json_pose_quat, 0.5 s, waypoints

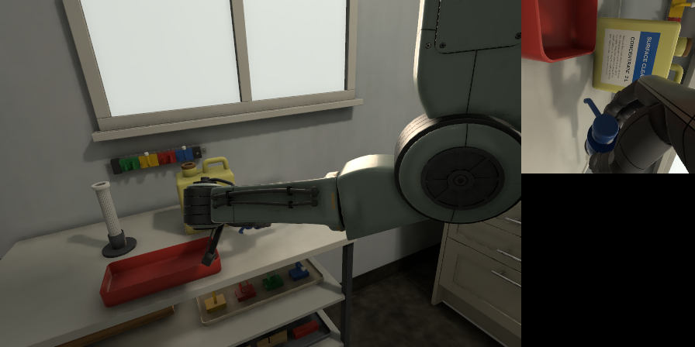R 472 -80 82, -9 -83 -56, 99 -10 0, 45, tips 20 21 149, 31 85 150, 8 86 150, -13 51 68. Camera 2 300 414, 71 -62 -33, -68 -73 -8
{"arm": {"position": [0.472, -0.080, 0.082], "rotation": [0.316, 0.656, 0.590, -0.349], "gripper": 0.045, "thumb": [0.020, 0.021, 0.149], "index": [0.031, 0.085, 0.150], "middle": [0.008, 0.086, 0.150], "ring": [-0.013, 0.051, 0.068]}}

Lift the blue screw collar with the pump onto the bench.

{"arm": {"position": [0.473, -0.079, 0.040], "rotation": [0.314, 0.656, 0.592, -0.347], "gripper": 0.031, "thumb": [0.022, 0.048, 0.144], "index": [0.029, 0.071, 0.146], "middle": [0.007, 0.073, 0.146], "ring": [-0.013, 0.050, 0.068]}}
